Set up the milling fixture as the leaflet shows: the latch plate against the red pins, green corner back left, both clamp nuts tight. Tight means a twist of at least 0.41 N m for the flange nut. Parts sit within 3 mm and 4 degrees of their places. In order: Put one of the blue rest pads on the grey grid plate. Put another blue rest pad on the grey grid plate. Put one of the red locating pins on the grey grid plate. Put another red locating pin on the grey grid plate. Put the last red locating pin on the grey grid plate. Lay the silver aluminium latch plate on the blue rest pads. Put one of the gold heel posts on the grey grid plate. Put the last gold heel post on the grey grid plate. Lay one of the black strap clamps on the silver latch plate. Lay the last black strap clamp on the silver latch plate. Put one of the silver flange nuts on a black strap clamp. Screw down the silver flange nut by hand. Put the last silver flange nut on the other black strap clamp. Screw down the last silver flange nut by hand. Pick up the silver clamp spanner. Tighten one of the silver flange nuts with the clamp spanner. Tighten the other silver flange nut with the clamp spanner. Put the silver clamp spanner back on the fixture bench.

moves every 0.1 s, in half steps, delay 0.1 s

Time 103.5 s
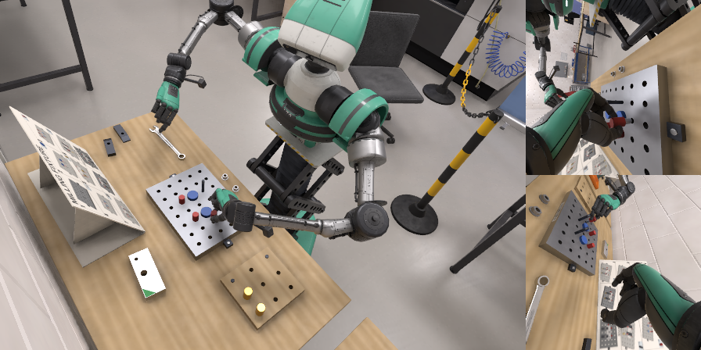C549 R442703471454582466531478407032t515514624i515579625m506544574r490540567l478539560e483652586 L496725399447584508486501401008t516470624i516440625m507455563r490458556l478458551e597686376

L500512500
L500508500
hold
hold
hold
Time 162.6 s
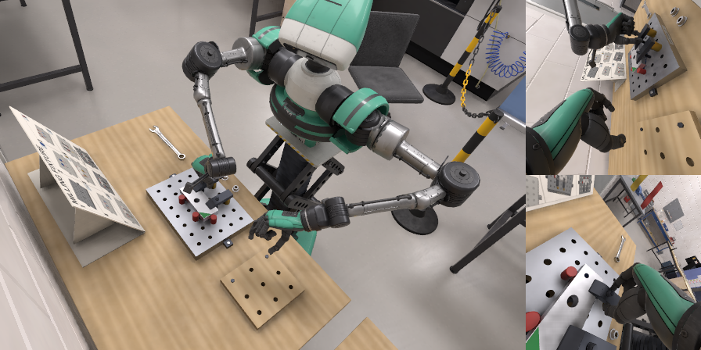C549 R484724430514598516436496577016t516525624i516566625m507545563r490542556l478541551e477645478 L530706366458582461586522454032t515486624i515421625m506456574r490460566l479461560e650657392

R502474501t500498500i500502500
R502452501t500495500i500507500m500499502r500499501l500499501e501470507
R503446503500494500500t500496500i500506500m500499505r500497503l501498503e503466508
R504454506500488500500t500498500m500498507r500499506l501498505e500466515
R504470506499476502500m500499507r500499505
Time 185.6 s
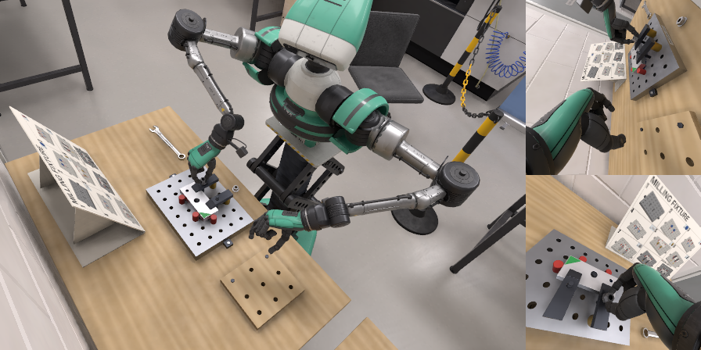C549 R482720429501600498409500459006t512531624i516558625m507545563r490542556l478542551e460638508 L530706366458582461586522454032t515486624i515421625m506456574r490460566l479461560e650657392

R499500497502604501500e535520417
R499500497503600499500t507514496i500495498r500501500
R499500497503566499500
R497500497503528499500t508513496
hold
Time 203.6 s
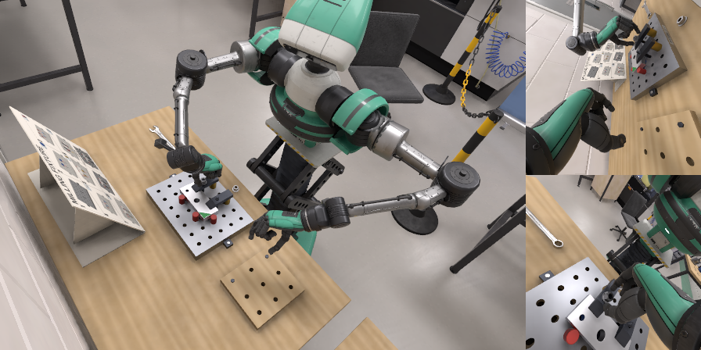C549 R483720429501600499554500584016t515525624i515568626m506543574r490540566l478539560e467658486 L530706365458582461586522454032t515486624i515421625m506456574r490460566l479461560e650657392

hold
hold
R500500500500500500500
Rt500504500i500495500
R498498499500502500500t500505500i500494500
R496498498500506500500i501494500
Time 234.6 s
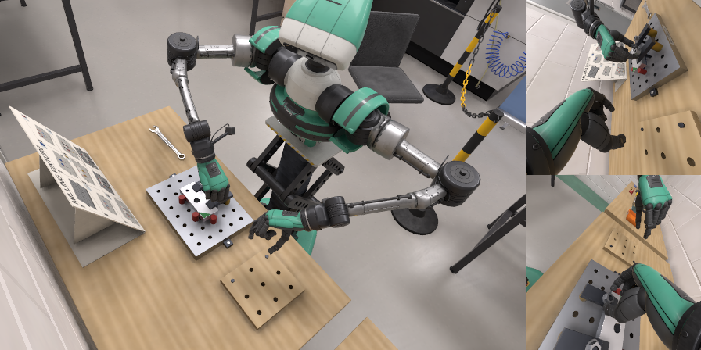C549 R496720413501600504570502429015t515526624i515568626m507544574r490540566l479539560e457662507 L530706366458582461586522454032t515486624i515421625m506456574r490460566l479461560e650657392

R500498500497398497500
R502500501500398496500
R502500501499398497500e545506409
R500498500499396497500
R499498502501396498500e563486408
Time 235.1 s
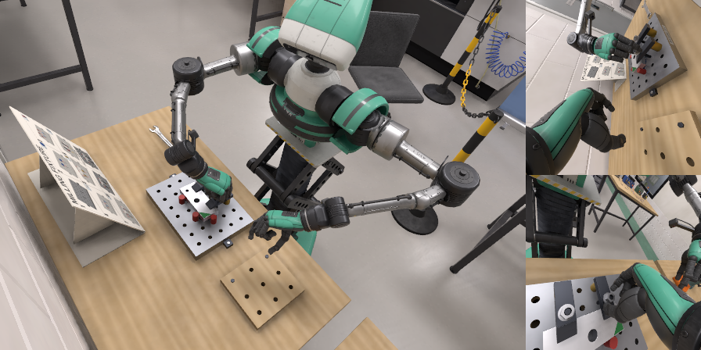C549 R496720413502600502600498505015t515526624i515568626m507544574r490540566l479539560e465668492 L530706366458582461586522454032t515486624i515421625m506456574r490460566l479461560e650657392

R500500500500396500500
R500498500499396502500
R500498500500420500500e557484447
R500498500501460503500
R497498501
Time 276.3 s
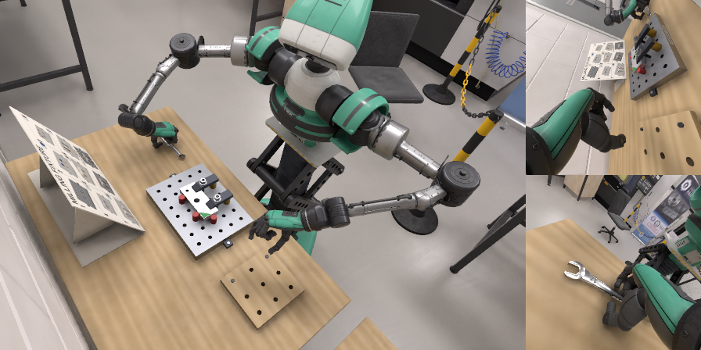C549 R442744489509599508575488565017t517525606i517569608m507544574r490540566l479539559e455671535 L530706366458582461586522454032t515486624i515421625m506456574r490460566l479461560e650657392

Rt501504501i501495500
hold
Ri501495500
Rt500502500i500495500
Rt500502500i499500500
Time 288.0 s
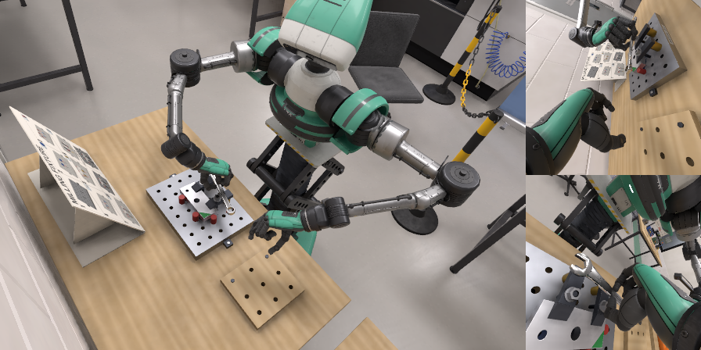C549 R497717416518595474591493541005t518533606i518559608m506545562r490542556l478542551e461664497 L530706365458582461586522454032t515486624i515421625m506456574r490460566l479461560e650657392

R493498427498540499500e515500472
R493500427498538499500
R494500430500538500500
R495500434499540502500
R496502441497538501500
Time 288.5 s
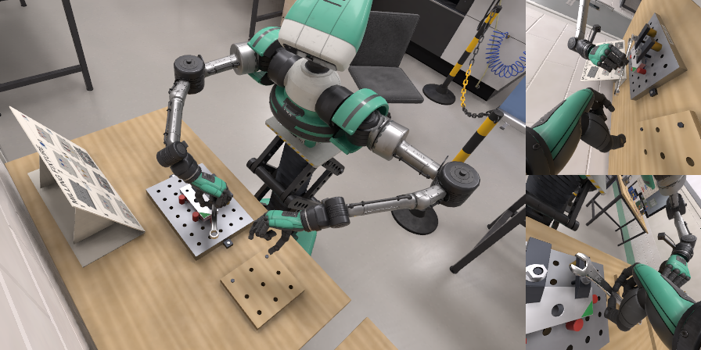C549 R494717395508595470600493503005t518533606i518559608m506545562r490542556l478542551e467664487 L530706365458582461586522454032t515486624i515421625m506456574r490460566l479461560e650657392

R497506448497532501500
R496512454498524499500
R499524469500514500500e517506477
R499532482
R499522493
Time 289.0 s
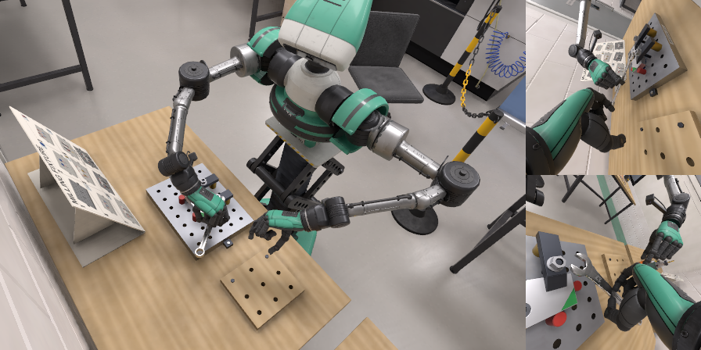C549 R493721384501595469598493481005t518533606i518559608m506545562r490542556l478542551e471666481 L530706365458582461586522454032t515486624i515421625m506456574r490460566l479461560e650657392

R500508500
hold
hold
hold
hold
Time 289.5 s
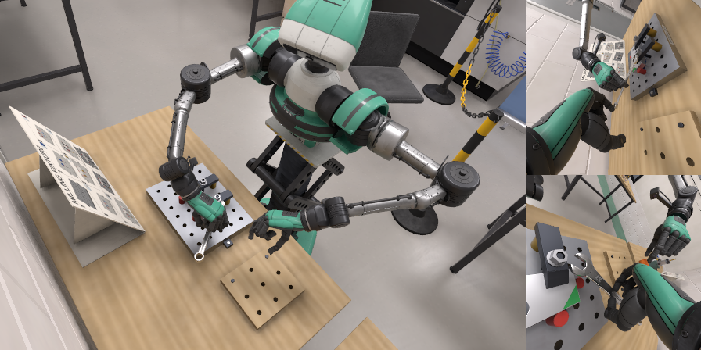C549 R493723383500595468598493481005t518533606i518559608m506545562r490542556l478542551e472667481 L530706365458582461586522454032t515486624i515421625m506456574r490460566l479461560e650657392

hold
R497504503503500503500
R494508508506500505500
R495506511
R497502512
R500500511502500501500
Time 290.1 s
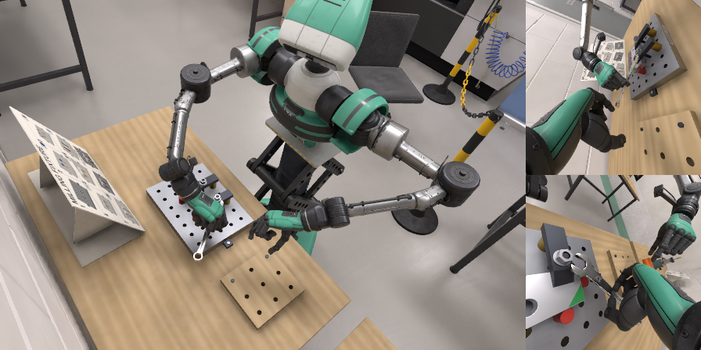C549 R492725385498596471598496481005t518533606i518559608m506545562r490542556l478542551e471667482 L530706365458582461586522454032t515486624i515421625m506456574r490460566l479461560e650657392

R499500508
R493498506500504500500
R487498505500510500500
R484498506500516500500
R484498506500518500500
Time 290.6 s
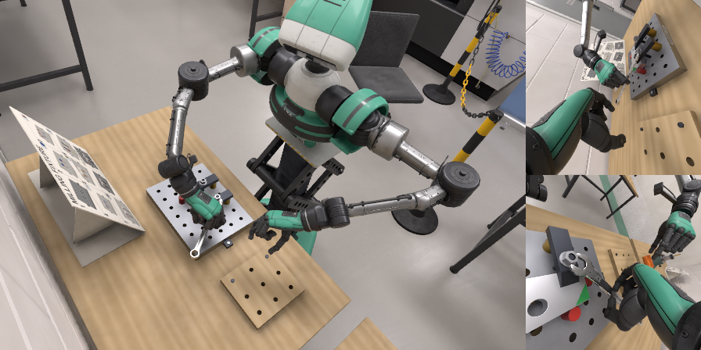C549 R489725387496596472596496474005t518533606i518559608m506545562r490542556l478542551e469666485 L530706365458582461586522454032t515486624i515421625m506456574r490460566l479461560e650657392

R486498507500518500500
R488500508500516500500
R491500509500512500500t499505497r500501500e488488517
R496500509500508500500
R496498509500506500500
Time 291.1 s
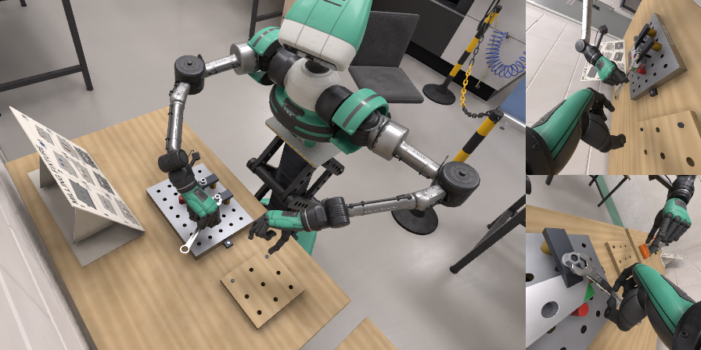C549 R486725389492596473592496462005t517533606i518559608m506545562r490543556l478542551e465664489 L530706365458582461586522454032t515486624i515421625m506456574r490460566l479461560e650657392

R498498510500504500500
R498498510500504500500
R500500511500504500500
R500500509
R502498510
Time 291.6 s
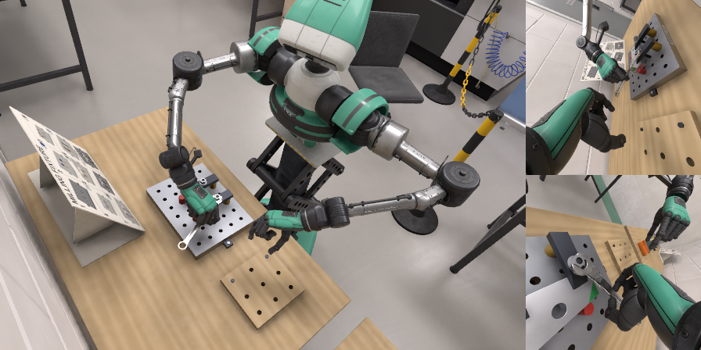C549 R486725391491596473591496458005t517533606i518559608m506545562r490543556l478542551e464663492 L530706365458582461586522454032t515486624i515421625m506456574r490460566l479461560e650657392

hold
hold
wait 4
R502500501
hold
hold
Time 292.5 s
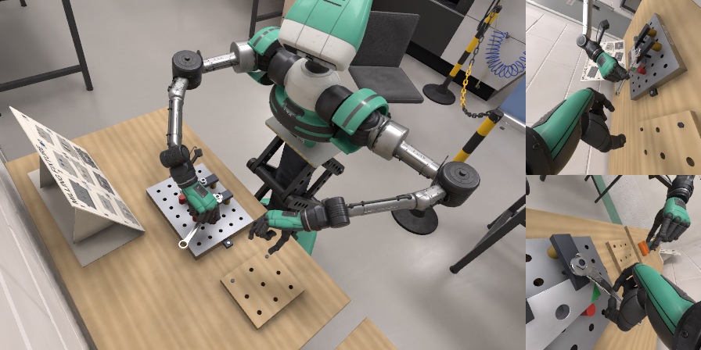C549 R486725392491596473591496458005t517533606i518559608m506545562r490543556l478542551e463663493 L530706365458582461586522454032t515486624i515421625m506456574r490460566l479461560e650657392

hold
R491498505500514500500
R482498510500528500500
R478498514500532500500
R477498516500532500500e488470527
R479500517500532500500e490468522
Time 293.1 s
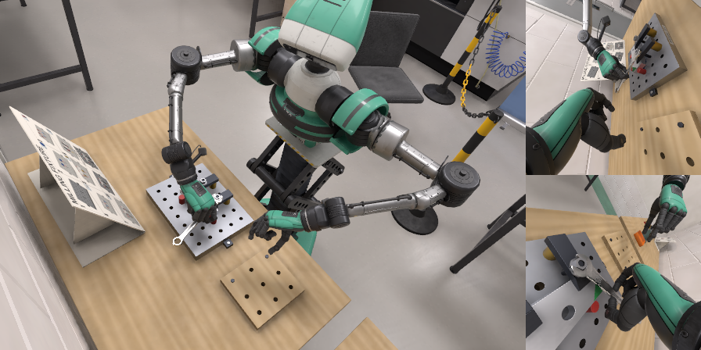C549 R483725393487596475583496445005t517533606i518559608m506545562r490543556l478542551e461661497 L530706365458582461586522454032t515486624i515421625m506456574r490460566l479461560e650657392

R479500517498532499500e492462523
R480500520500532500500
R482498520500532500500
R482498520500532500500
R484500521500532500500
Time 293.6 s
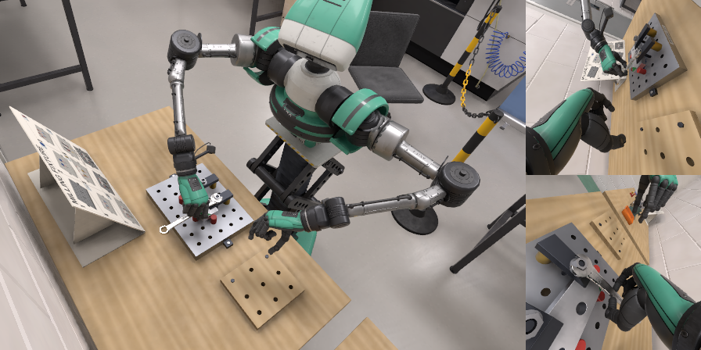C549 R478725398481596479563496423005t517533606i518560608m506545562r490543556l478542551e460650502 L530706365458582461586522454032t515486624i515421625m506456574r490460566l479461560e650657392

R486500522499532502500
R485500524499532502500e524434491
R487498525500532500500e513462501
R489498526500532500500e495496515
R489498526500532500500
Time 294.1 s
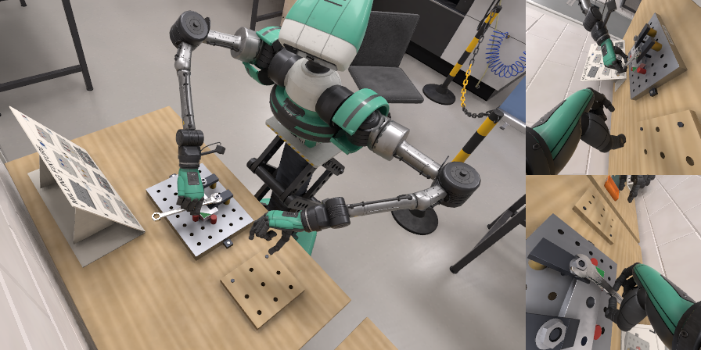C549 R474725403475596485538495408004t517533606i518560608m506545562r490543556l478542551e464635502 L530706365458582461586522454032t515486624i515421625m506456574r490460566l479461560e650657392

R489498526500532500500
R490498526499532502500
R492500527499530502500t501503499
R494500519499520502500
hold
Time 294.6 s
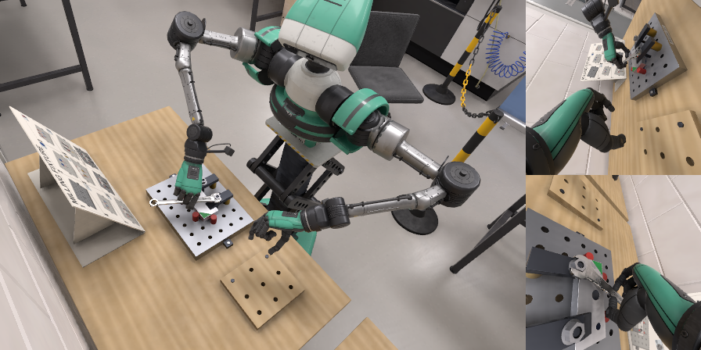C549 R472725409472596492510494401004t517534605i518561609m506545562r490543556l478542551e460640508 L530706365458582461586522454032t515486624i515421625m506456574r490460566l479461560e650657392

hold
hold
R496498500500492500500
R494494495501486498500e500500500
R485494493e499502502
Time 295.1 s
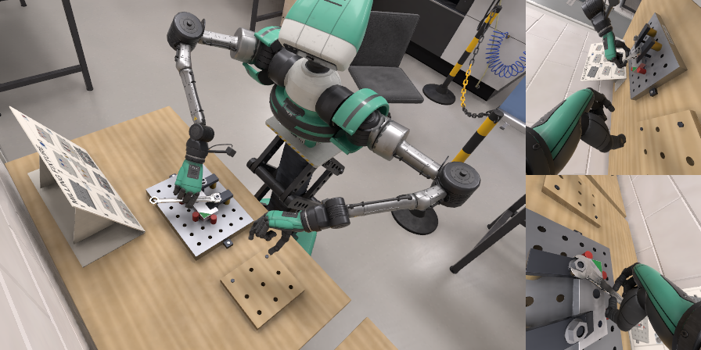C549 R472725409472596492511495401004t517533606i518560608m506545562r490543556l478542551e460640509 L530706365458582461586522454032t515486624i515421625m506456574r490460566l479461560e650656392

R477494492500496500500e497510501
R472498490
R466488487
R473480492
R489470495500498500500
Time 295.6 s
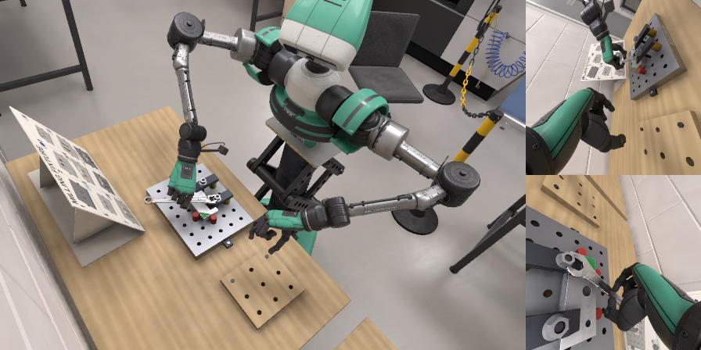C549 R467724407473596491514495401005t518533606i518559608m506545562r490543556l478542551e459640509 L530706365458582461586522454032t515486624i515421625m506456574r490460566l479461560e650657392

R502474495500486500500e501494503
R511484494499474502500e496510505
R511492494499466502500t499502498i501497499m500500501l500500501e495512506
R512492492500464500500m500499503r500499502l501499502e496516500
R515492491500464500500t499504497
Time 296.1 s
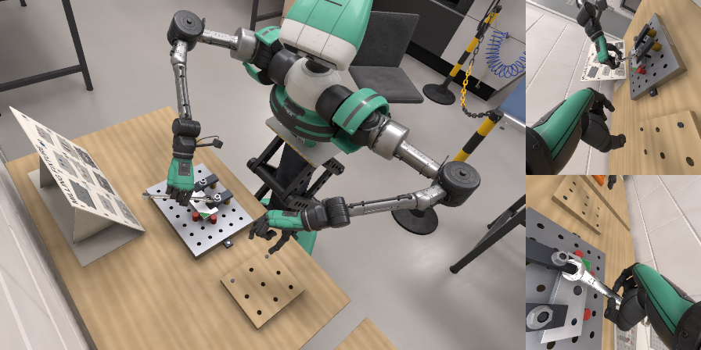C549 R467719405474596487530495405004t518532607i519557607m506545563r490543556l478542551e459640510 L530706366458582461586522454032t515486624i515421625m506456574r490460566l479461560e650657392

R516490494500464500500
R516492494500464500500t500505496i501495497m500500499r500500499
R517492492500464500500t500506495r500501499l500501499
R516492494500464500500
R518492495499464502500
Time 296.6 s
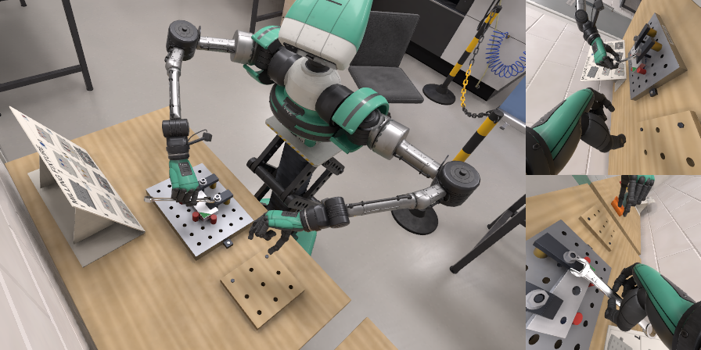C549 R470716402480596479558495419005t517532608i519558607m506544564r490542558l479541552e457649511 L530706366458582461586522454032t515486624i515421625m506456574r490460566l479461560e650656392

R518494495499464502500i500494498m500501499r500501499l500500499
R518496495500464500500
R516496494500462500500e505522478
R515498496499462502500e507516470
R515498496499464502500
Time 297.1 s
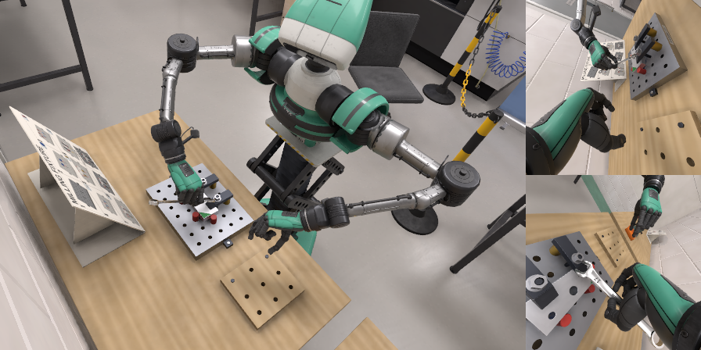C549 R474714400488595472583494445006t518532607i518559608m506545563r490543557l478541551e458658505 L530706365458582461586522454032t515486624i515421625m506456574r490460566l479461560e650657392

R514498498501464503500
R512502499501462503500
R512506499502464501500
R517516497502474501500
R520528496501486503500
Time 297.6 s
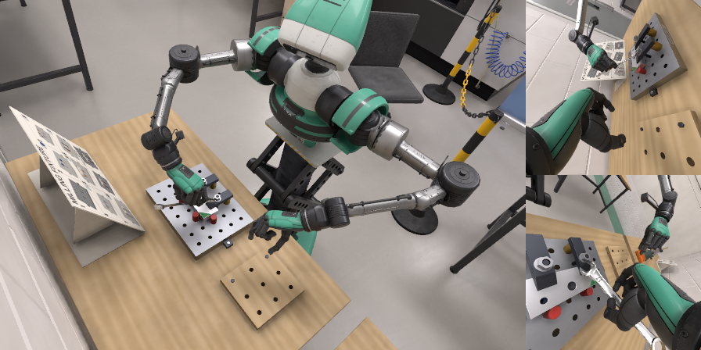C549 R477714397497595470596494473006t518532607i518560608m506545563r490543556l478541551e461663497 L530706365458582461586522454032t515486624i515421625m506456574r490460566l479461560e650657392

R515540500501494503500
R507542503
R505528504e502506496
hold
hold
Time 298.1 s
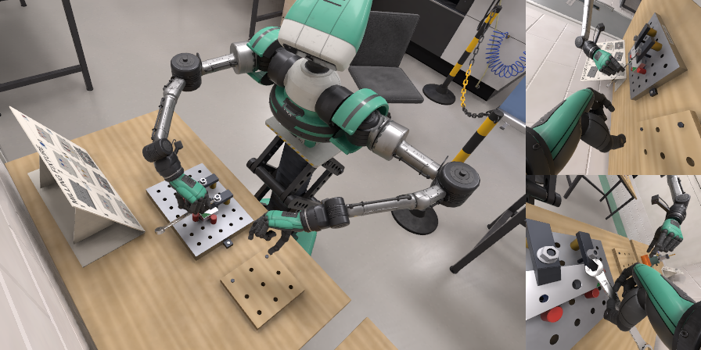C549 R479722396498595470597495477007t518530609i518559608m506545563r490543556l478541551e462666495 L530706365458582461586522454032t515486624i515421625m506456574r490460566l479461560e650657392

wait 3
Rt499509493i501494498r500500499
hold
hold
L481500503508506506500t500494500i500505500
L459500503517514512500t500489500i500511500
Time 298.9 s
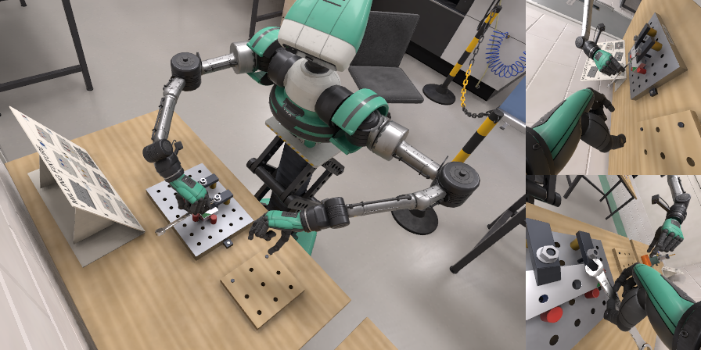C549 R479722396498595469597495477007t518530609i518559608m506545563r490543556l478541551e462665495 L530706365458582462586522454032t515486624i515421625m506456574r490460566l479461560e649658391

L445500501522520514500t500496500i500503500l500500499
L442502502524522515500i500500501
L441500504523522517500t500497500i500503500
R503502508 L441500504525520518500
L439500503525520518500
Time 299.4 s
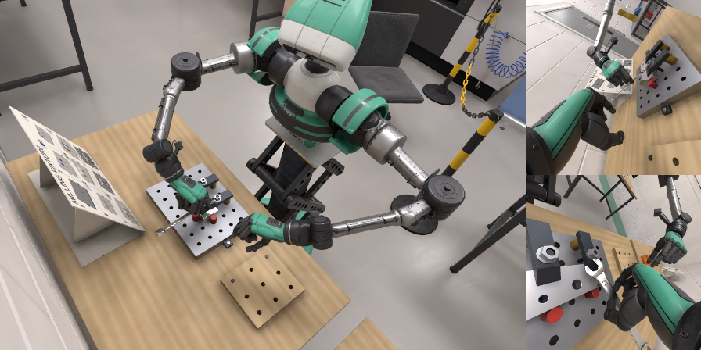C549 R479722396498595470597495477007t518530609i518559608m506545563r490543556l478541551e462666495 L515707366444581485573541446023t515480624i515427626m506456574r490460566l479461559e638662382

L439502503523522517500t500497499i500504499
L439502503523522517500t501493499i501508499m500500498r500499498l500499499e427552478
Ri501495499 L439502503525522518500t500499500i500501500m499500500r500499500l500500501e421566486
L441504504526520516500t500495499i500503499m500500499r500500499l500500499e417570494
L442502502524520515500t500503501i499496501m500500501r500500501l500500501e411568502
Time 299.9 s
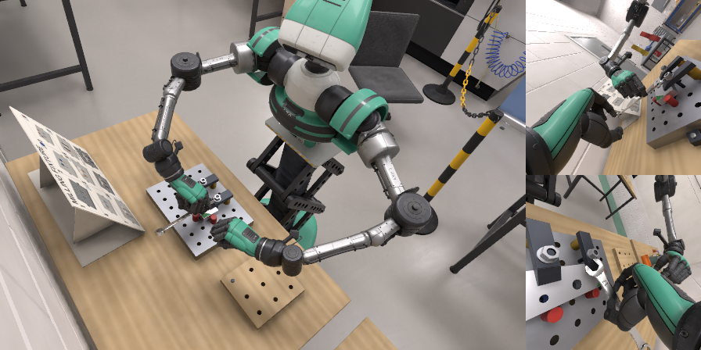C549 R479722396498595470597495477008t518530609i518560608m506545563r490543556l478541551e462665495 L498708368432571516554564446011t515472624i516436625m506456573r490459565l479461559e618674375

L446504502523520517500e408564509
L450504504523520517500r500500501e403554516
L454506505522520514500t500501500e401544521
L457506507520518513500e401534526
L458508510511510509500e420522526
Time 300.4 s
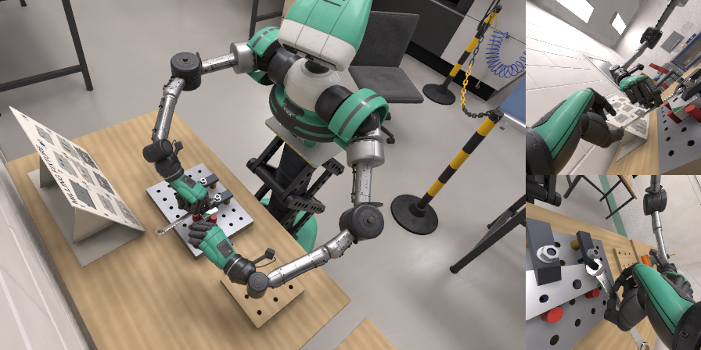C549 R479722396498595469597495477008t517530608i518561609m506545563r490543556l478541551e462666495 L484709370428554544533582454015t515475625i515432626m506456574r490460566l478461560e593690378

Ri501492496 L459508512e442514522
Rt501504500i501493496 L463510514e458512521
L467516516e463514519
Rt501496504i500500502m500498511r500497510l501498509 L468518517e468514518
Rt500500503i500499503 L470518517e472512518
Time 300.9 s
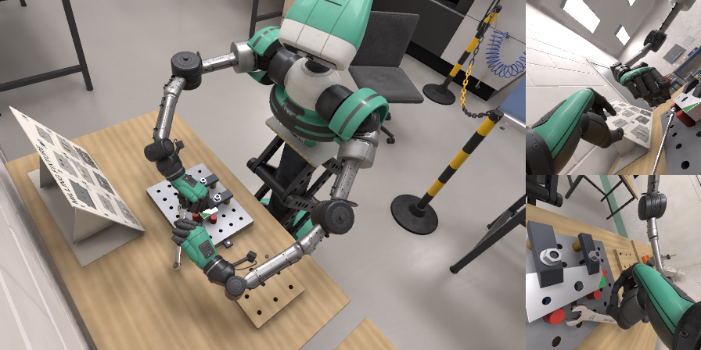C549 R479722397497595470597496477000t517539604i519552605m506545563r490543556l478541551e462665495 L473711374429548551527586457015t515474624i515432626m506456574r490460566l478461560e577695384

Rt500501502
Rt500504501i500498500
Rt500505500
Rt500501499i500498499
Rt500502498i500496498m500500499r500500499l500500498
